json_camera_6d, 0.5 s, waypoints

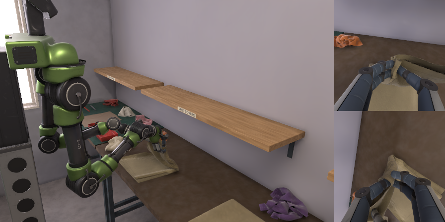R -17 203 1417, 37 71 59, -41 70 -59, 0, tips 0 0 142, 12 12 144, -12 10 146. L -98 164 1529, 68 33 66, 60 26 -75, 3, tips 0 22 144, 12 3 144, -12 2 144. Base. Camera 1607, 0 -94 -33
{"right": {"position": [-0.017, 0.203, 1.417], "rotation": [0.835, 0.024, -0.549, -0.406, 0.701, -0.587], "gripper": 0.000, "thumb": [0.000, 0.000, 0.142], "index": [0.012, 0.012, 0.144], "middle": [-0.012, 0.010, 0.146]}, "left": {"position": [-0.098, 0.164, 1.529], "rotation": [0.422, -0.907, 0.020, 0.602, 0.263, -0.754], "gripper": 0.003, "thumb": [0.000, 0.022, 0.144], "index": [0.012, 0.003, 0.144], "middle": [-0.012, 0.002, 0.144]}, "base": [0.000, 0.000, 0.000]}

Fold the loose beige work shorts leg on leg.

{"right": {"position": [-0.018, 0.203, 1.417], "rotation": [0.836, 0.024, -0.548, -0.406, 0.700, -0.588], "gripper": 0.000, "thumb": [0.000, 0.018, 0.131], "index": [0.012, 0.002, 0.139], "middle": [-0.012, -0.008, 0.138]}, "left": {"position": [-0.098, 0.164, 1.530], "rotation": [0.422, -0.906, 0.022, 0.603, 0.262, -0.754], "gripper": 0.000, "thumb": [0.000, 0.001, 0.136], "index": [0.012, 0.015, 0.137], "middle": [-0.012, 0.015, 0.137]}, "base": [-0.066, 0.000, 0.000]}
